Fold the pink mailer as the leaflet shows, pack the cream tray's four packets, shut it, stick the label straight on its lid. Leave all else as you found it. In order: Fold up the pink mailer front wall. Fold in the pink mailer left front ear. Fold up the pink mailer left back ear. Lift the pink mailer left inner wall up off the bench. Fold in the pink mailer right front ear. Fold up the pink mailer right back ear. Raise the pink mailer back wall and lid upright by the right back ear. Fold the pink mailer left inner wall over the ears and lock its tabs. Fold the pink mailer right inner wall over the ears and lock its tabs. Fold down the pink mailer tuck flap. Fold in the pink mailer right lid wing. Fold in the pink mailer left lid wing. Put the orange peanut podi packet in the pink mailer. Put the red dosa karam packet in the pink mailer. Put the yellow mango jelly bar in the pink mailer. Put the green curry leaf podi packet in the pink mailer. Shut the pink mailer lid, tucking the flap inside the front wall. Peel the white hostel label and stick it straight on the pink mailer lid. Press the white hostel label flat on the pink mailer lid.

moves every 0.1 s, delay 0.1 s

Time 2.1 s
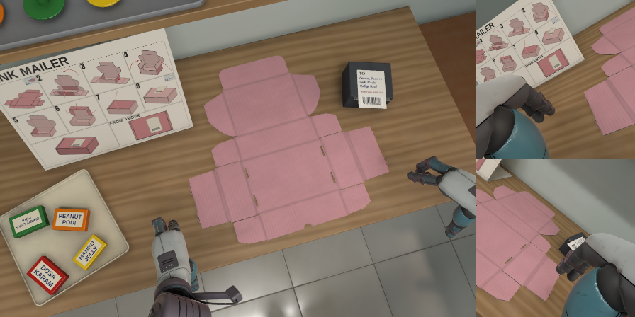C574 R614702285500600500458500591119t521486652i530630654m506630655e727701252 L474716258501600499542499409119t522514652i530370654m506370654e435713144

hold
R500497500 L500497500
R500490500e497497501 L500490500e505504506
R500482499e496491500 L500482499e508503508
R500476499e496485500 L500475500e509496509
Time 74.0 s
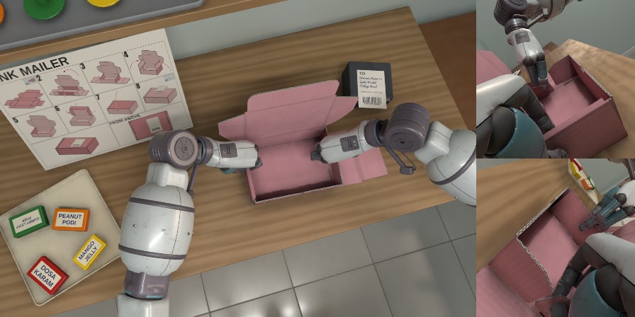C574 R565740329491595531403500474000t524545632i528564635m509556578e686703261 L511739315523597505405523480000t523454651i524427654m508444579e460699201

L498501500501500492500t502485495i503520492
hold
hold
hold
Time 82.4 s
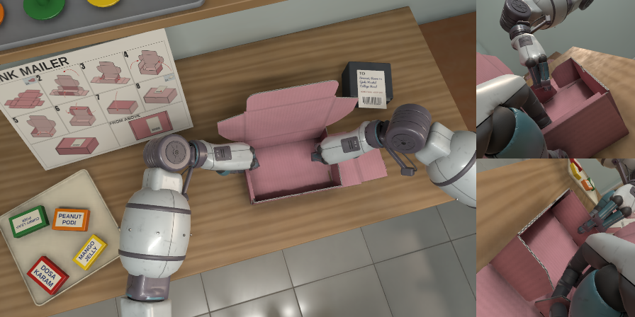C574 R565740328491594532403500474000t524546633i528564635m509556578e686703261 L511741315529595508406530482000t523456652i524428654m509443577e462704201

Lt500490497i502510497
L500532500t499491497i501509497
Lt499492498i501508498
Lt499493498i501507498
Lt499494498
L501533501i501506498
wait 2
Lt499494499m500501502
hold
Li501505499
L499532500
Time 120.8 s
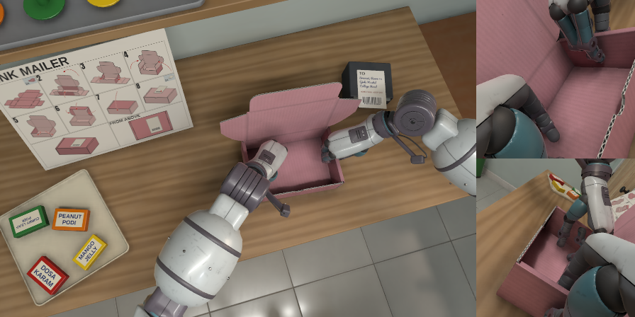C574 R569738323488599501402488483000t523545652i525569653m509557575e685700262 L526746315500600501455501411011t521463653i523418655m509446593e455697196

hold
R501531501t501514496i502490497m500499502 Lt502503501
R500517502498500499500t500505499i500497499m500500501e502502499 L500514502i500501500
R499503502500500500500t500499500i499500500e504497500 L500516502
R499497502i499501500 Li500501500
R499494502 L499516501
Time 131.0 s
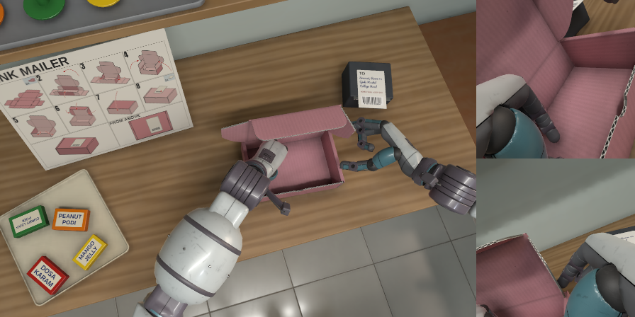C574 R571714322417555505506500600047t521512654i520605655m508554593e716708241 L526746316500600500455500411012t521464653i523419655m509446593e455697196

R475496502500501505500i502494500
R473497509e477509512
R471501514500500501500e474505515
R476503515
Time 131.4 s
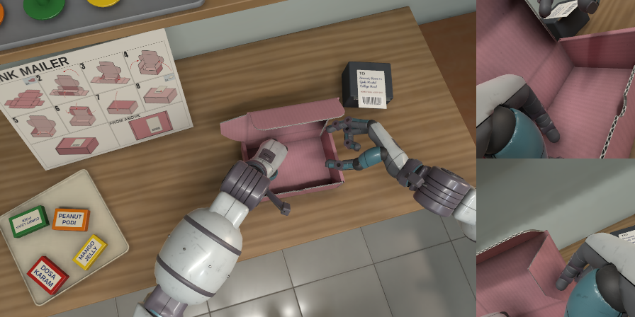C574 R561711322414550507508500600044t521512654i522600654m508554593e709713244 L526746316500600500455500411011t521464653i523419655m509446593e455697196

R485504513i501501500
R492504511i500502500
R494503509i500504500
R495503509i500504500 Li500500501
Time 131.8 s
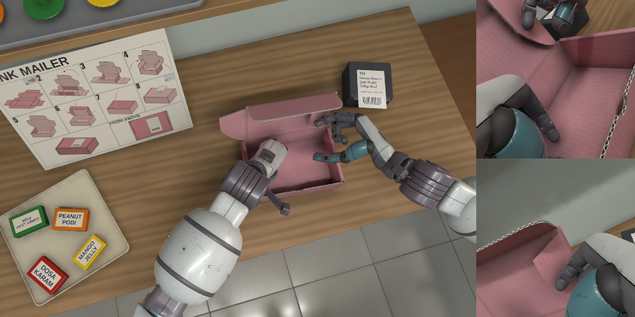C574 R556712327414550507508500600044t521512654i522599654m508554593e702714248 L526746316500600500455500411011t521464653i523419655m509446593e455697196

R495504508i500504500
R497503506i500504500 Lt499498499
R499502503i500504500
R505501495
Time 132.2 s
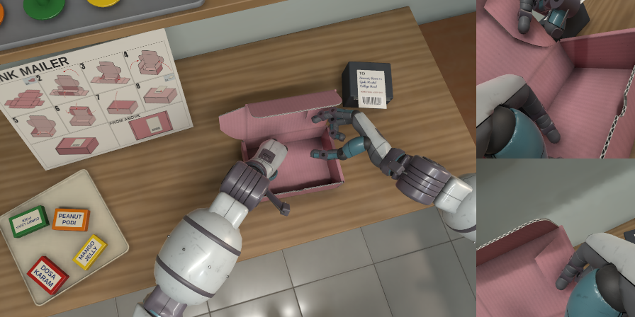C574 R554712328414550507508500600045t521512654i522601654m508554593e700714249 L526746316500600501455501411012t521465653i523420655m509446593e455697196

R514501487i499504500
R530503484500499498500
R542506487499498496500e542481481
R546509493499498495500e542474482 Lt499496500i499498500
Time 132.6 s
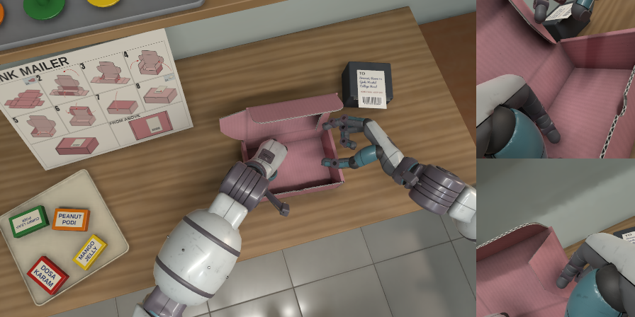C574 R563712322415552507508499600047t521512654i521605654m508554593e707714245 L526746316501600501455501411012t521465653i523420655m509446593e454697196

R540509499499497495500i500499500
R524508502499498496500i500498500
Li500498500
R500503503
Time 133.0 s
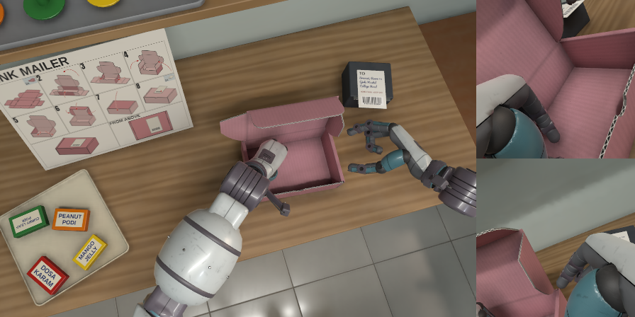C574 R577715320417556504505500600046t521513654i521604654m508554593e721705239 L526746316500600501455501411011t521464653i523419655m509446593e454697196

hold
Li500499500
hold
R499502500500498499500i500498500 L500512500
R496499486503493493500t500504499i500494500 L500490499
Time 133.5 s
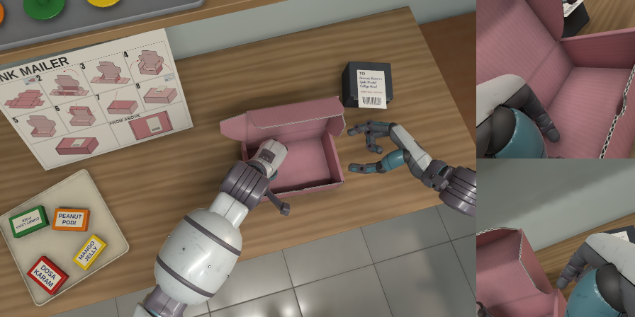C574 R577715320418557504505500600046t521513654i521604654m508554593e721705239 L526746316500600500455500411011t521464653i523419655m509446593e455697196

R492496473506488486500t500507499i500491500 L500465496t500500499i500498500e494483499
R486493474508483481500t500510500i500489501 L501444485t500507500i499495500e488475494
R482494484509480478500t500511500i501490500 L499441472t501511500i499492500e483474487
R478496494509479477500t500509500i500495500 L486455465t501513501i499491500e478480476
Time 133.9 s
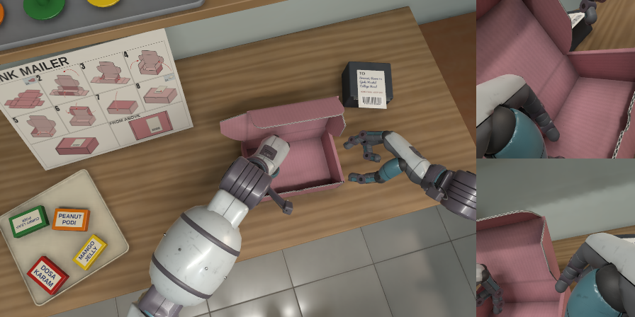C574 R574714313429570497489493599035t521519653i521595655m508554593e721699241 L527734313500600500455500411012t521464653i523416655m509446593e452691195

R477498500509479476500t500502500i500497500 L468467466499499499500t501513500i499490500e474484466
R476498501509479476500t500502500 L453475478498496495500t500512500i499489500e476489464
R476498500509479477500i501496500m500501499 L446477493497491490500t500512500i500489500e483492472
R476499502510479477500t501508499i501490498m500500497 L445477514495486486500i500493500e492495487
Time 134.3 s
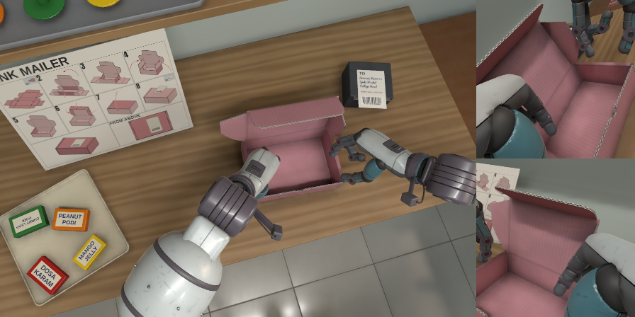C574 R566714310459591491456489589026t521526653i522590655m508554593e708690254 L515718301502600500457501410034t522479653i522404655m509446593e442684183

R477504505510480478500t500501500i500499500m500501500 L449479530494483483500e501497503
R477515514508482480500m500500501 L453482538495481481500e505499510
R479526523507486484500i499505501 L457484537496480480500
R486543521504492490500 L470495528498479480500
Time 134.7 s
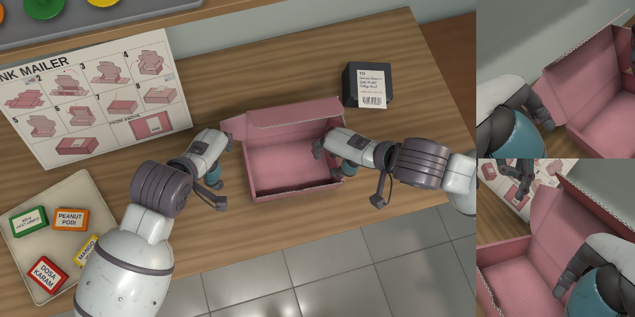C574 R558716314491600497430496572021t521529653i522586655m509554592e690683264 L495708310526596496480502402045t521487653i522397655m509446593e441682181

R494553515 L485506520501479479500
R500552507e498522496 L498515514503479479500
R502542502 L505518511504479479500
R501528500 L516522511504480479500
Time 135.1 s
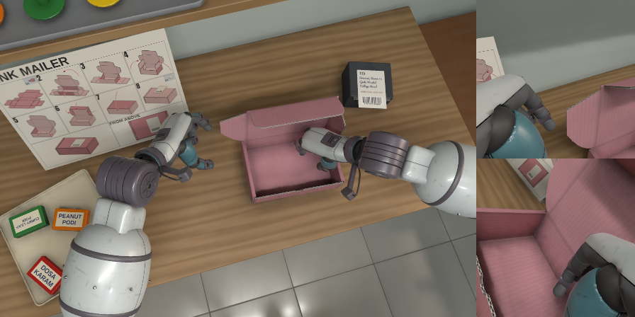C574 R554736321501600499425501566023t521528653i522588655m509554593e682689266 L487709321554584507510501401046t521487653i522397655m509446593e442688180

R500519499 L526526511504482481500e501524490
R500512500 L534523510503489488500e504517499
R501513499 L536517508
R501514499i500502500 L525510506
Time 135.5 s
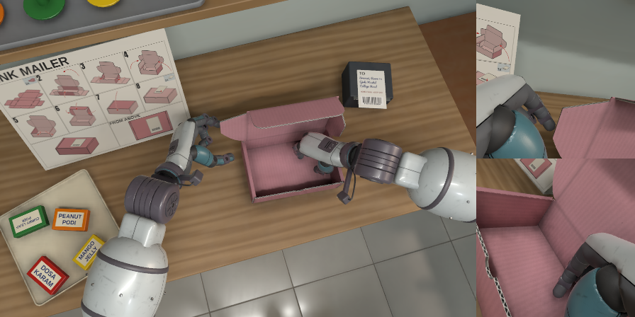C574 R554743321499600501426499567023t521528653i522587655m509554593e682693265 L497717326570567525534500406046t521487653i522397655m509446593e442697176

Ri500502500
Ri500502500
hold
R501513499499499499500t501500501i500503501 L500503500
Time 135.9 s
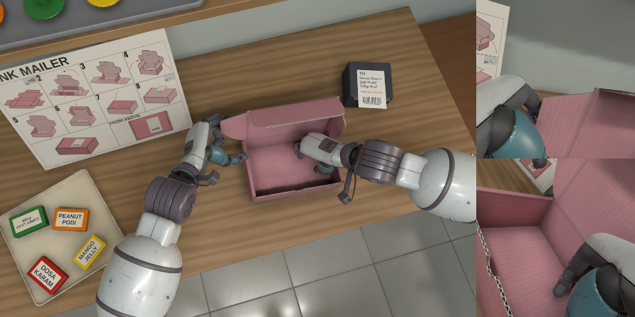C574 R554743321499600501426499567023t521528653i522587654m509554593e682693265 L503719327570567526535501406046t522487653i522397655m509446593e443699178

L498502492
Rt500504500i500498500m500500499 L495501483m499500501
Rt501507499i501494499m500499496 L497500476500499498500
Rt500505499i500495500 L502501474501498495500
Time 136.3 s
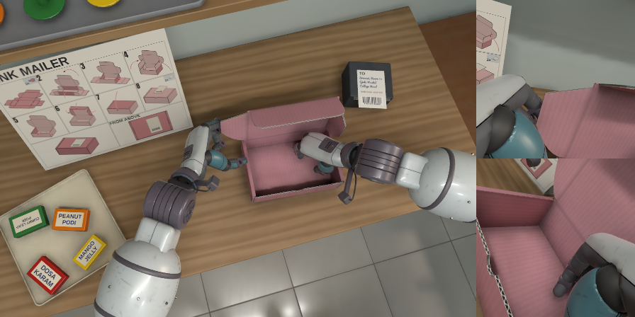C574 R554743321499600501425499566022t521529653i522588654m509554593e682693265 L503719323570567526535501406046t522487653i522397655m509446593e441699174

Rt500503499i500497500m500500496 L508502477502498494500e490502475
Rt500501500i500498500m500500496 L511501481502498494500m501500499
Rm500501497 L516498485502498494500
Rt501499500i500502500m500501500 L520495489502499494500i501505500
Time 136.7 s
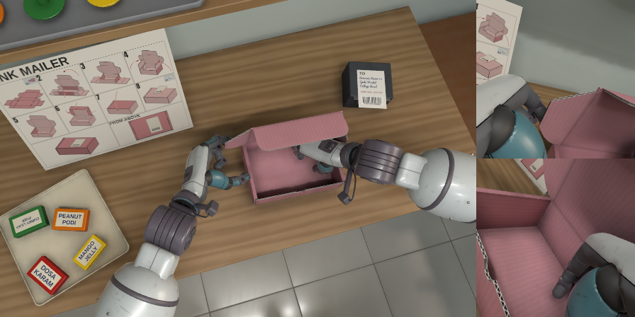C574 R554743321499600501425499566018t521531653i523584654m509554587e682693265 L505718313573561531539500408048t522488653i521393655m508446593e437700164

R501513501m500500502 L523494495502499495500
Rt501499500i499504501m500500503 L526494500502499495500i501506500
L527494506502499495500i501508500m499500501
Rm500500502 L525495512502499495500i501510500
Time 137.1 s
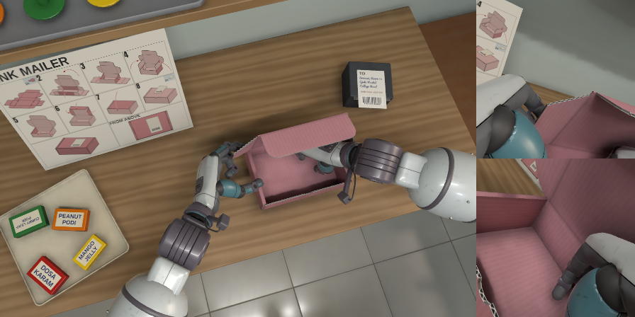C574 R554743321500600501425499566019t520529653i523581653m509554588e682693265 L512715309576554536542500409049t522488653i521391654m509446592e437703161

Ri499507502m500500502 L526497519i502511500
L524499524i502510500e513505527
Rm500500502 L520501522
L515502516i503510501
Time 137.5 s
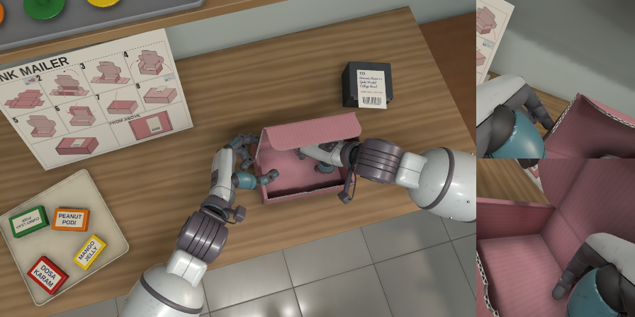C574 R554743321500600501425499566020t520528653i523582653m509554590e682693265 L521713315577550538544500410047t522488653i520395654m508446593e442707169

L511502512
L508501511i503511501
L506502510
L506502508
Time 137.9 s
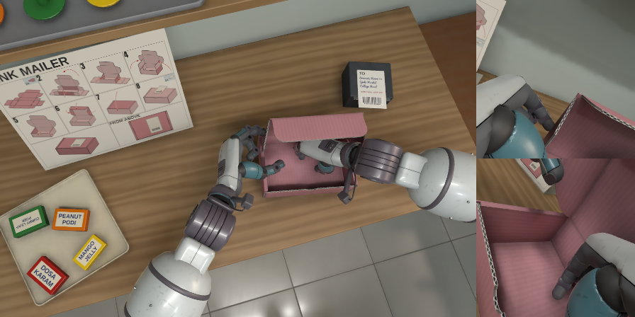C574 R554743321500600501425499566020t519528653i523583653m509554591e682693265 L524714320578550538544500410046t522488653i521397654m508446593e444708174

L505502506
L503501502i502505500
Rt502500500 L500500493i502504500
L495499482
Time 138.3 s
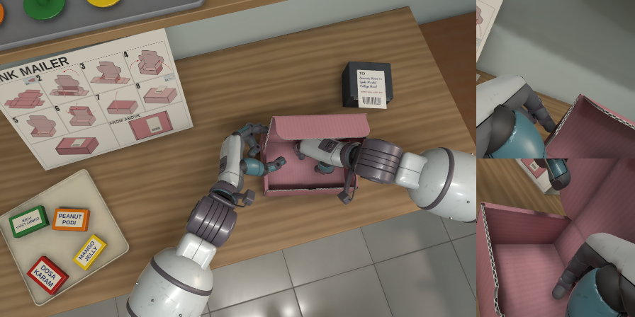C574 R554743321500600501425499566021t519528653i523583654m509554591e682693265 L524714322578550538544500410045t522488653i522400655m508446593e445708175

L482501474500502501500i502504500
Rt502501501 L469506470498503503500i501504500e479482465
Rt502502501i500502501m500500499 L461509475497503505500i500502500e480478468
Rt502503500m500500498 L462508484498503505500i499500500e485481475
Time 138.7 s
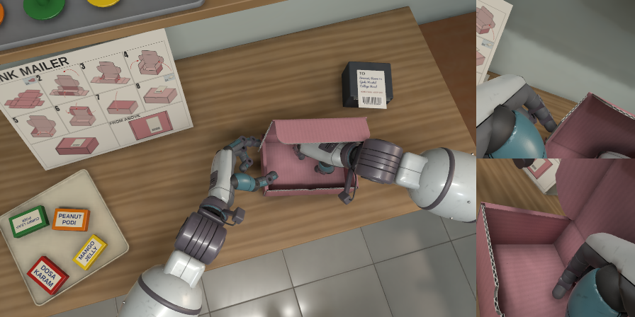C574 R554743321499600501425499566021t519528652i523584654m509554591e682693265 L517715311577552536542500409044t522488653i523401655m508446593e439705164

Rt502502500m500500497 L477507493498502503500i499496500
Rt502501500i499502501 Li499495500
Ri499503501 L499502502i499496500
Rt502501500m500500501
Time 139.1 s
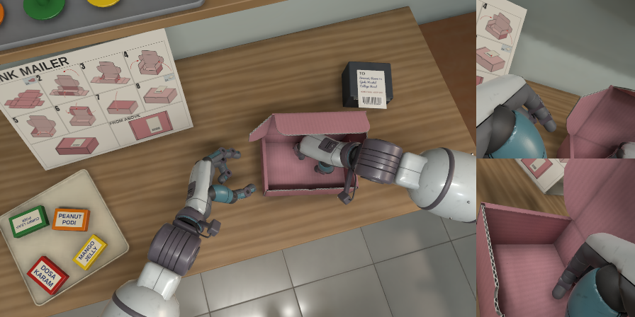C574 R554743321500600501425499566021t519528653i523584654m509554589e682693265 L507716306576556533540500408045t522488653i522399655m508446593e435700157

L498502505500501501500
R500514499i499504500m500500502 L493503519498507504500
R500515499t502500500 L487503534497514508500
R500515500 L496503540497515508500
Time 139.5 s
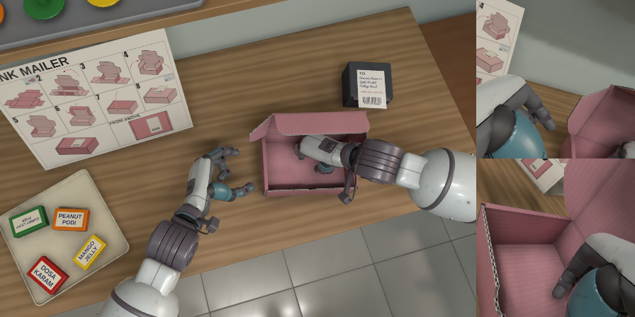C574 R554743321499600501425499566020t519528653i523584654m509554590e682693265 L506717309575559530536500407046t522488653i522397655m508446593e436699161

Rm500500501 L519508535498509505500
Rt502502500i499502501 L531510520500503501500
Rt502506500i500499501m500500498 L523508497501499497500e501504499
Rt502507500i500498501m500500496 L512505483501497495500
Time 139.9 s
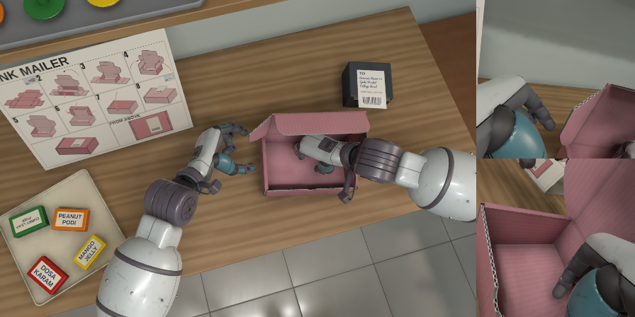C574 R554743321500600501425499566021t519528653i523584653m509554591e682693265 L512719321575564517522500402046t522488653i522397655m508446593e443700177

Rt502506500 L508502481501497495500
Rt502504500i500501500m500500496 L512501485501498495500
Rt502502500 L515499490501498495500
Rt502501500i500503500 L518498493501498495500
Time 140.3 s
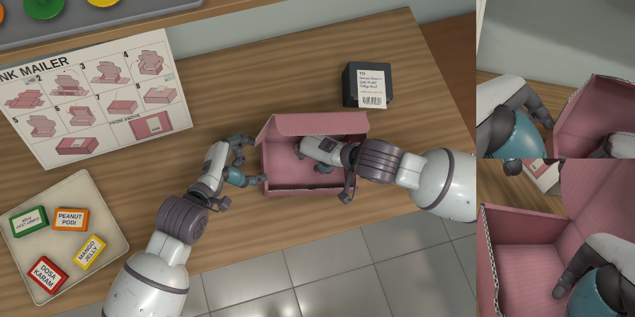C574 R554743321500600501425499566019t520530653i523583654m509554587e682693265 L517719314578559521526500403047t522488653i521396655m508446593e440701170

Rt502500500m500500501 L520496496502498495500
Rm500500503 L518495499502499496500
Rt501499500i499503501 Li501503500
Rm500500503 L503501502
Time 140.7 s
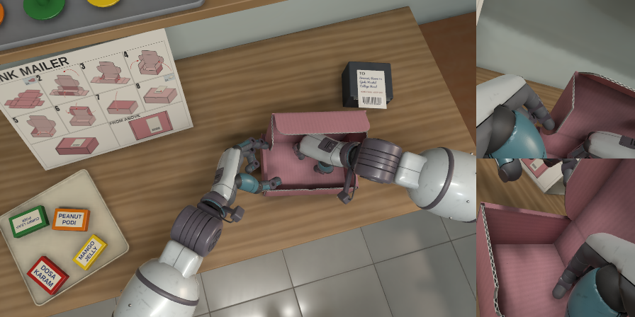C574 R554743321500600501425500566019t520530653i523584653m509554586e682693265 L524717311581553525529501404047t522488653i521395655m508446593e441703169

hold
Ri499504501m500500502
Rm500501502
L504501503500500499500
L510498505500499497500i501503500
L517496510500499497500e505502511
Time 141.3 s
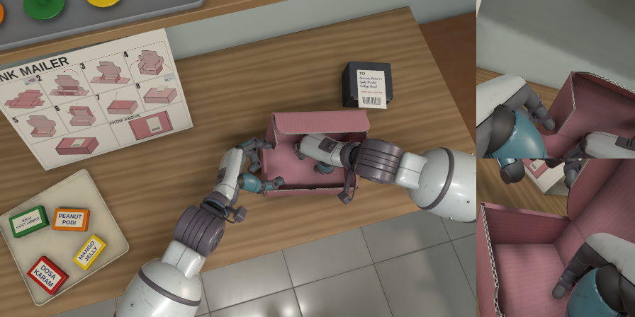C574 R554743321500600501425499566020t520529652i523584653m509554590e682693265 L526716311581552525529501404046t522488653i521396655m508446593e441704169

Rm499500501 L522496517e510502520
L521498520e512503522
L515500517e510503517
L507502513e507502512
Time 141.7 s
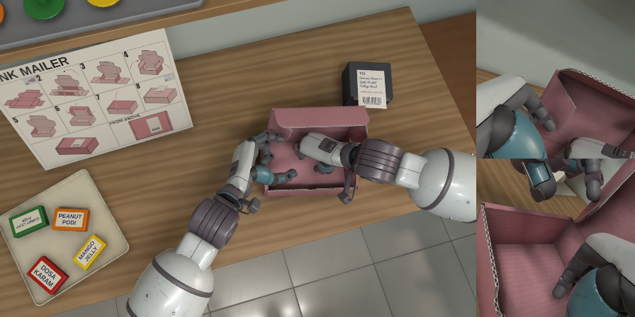C574 R554743321500600501425499566020t520529652i523584653m508555591e682693265 L534714317583550526530500405045t522488653i522399655m508446593e445705176

L504502511i500499500e505501509
L502502510i500498500
L502502509i500497500
L501502508
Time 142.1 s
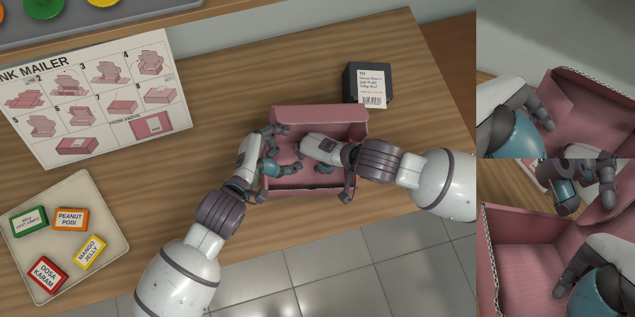C574 R554743321500600501425499566020t520530652i523584653m508555591e682693265 L536714320583550526530500404045t522488653i522400655m508446593e447705180

Li500497500
L498502498i500497500
L494502488
L484504481
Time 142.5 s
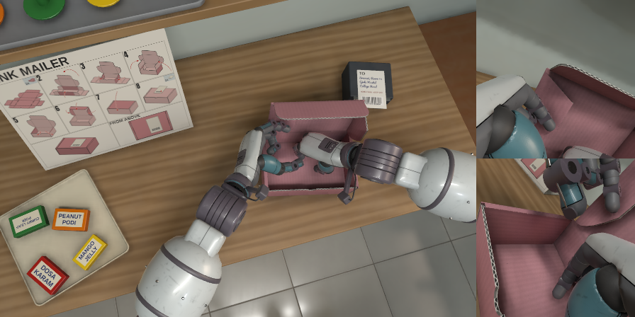C574 R554743321499600501425499566020t520529652i523584653m508555591e682693265 L536714321583550526530500405046t522488653i522398655m508446593e447706181

L469508477499501502500
L459510479499502504500e481487469
L457510486498503505500
L466508493498503504500i500501500
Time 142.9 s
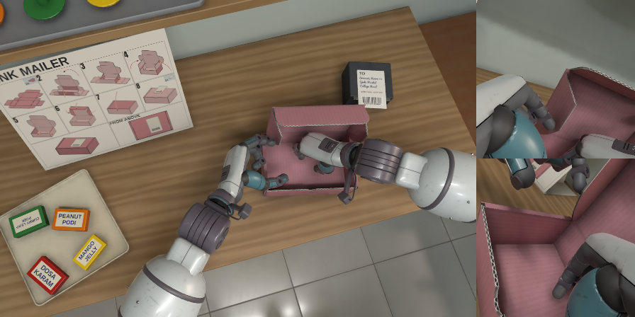C574 R554743321500600501425499566020t520530652i523584653m508555591e682693265 L525716312581553525529501404047t522488653i522396655m508446593e441703170

L483505499
L495503501
hold
hold
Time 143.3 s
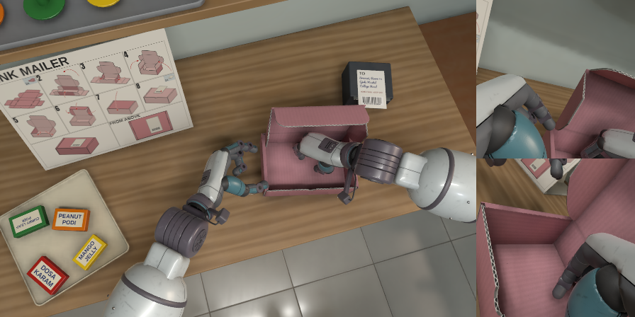C574 R554743321499600501425499566020t520530652i523584653m508555591e682693265 L516718309580556522526500404046t522488653i522396655m508446593e438701166

hold
hold
L499504504
hold
L498504504
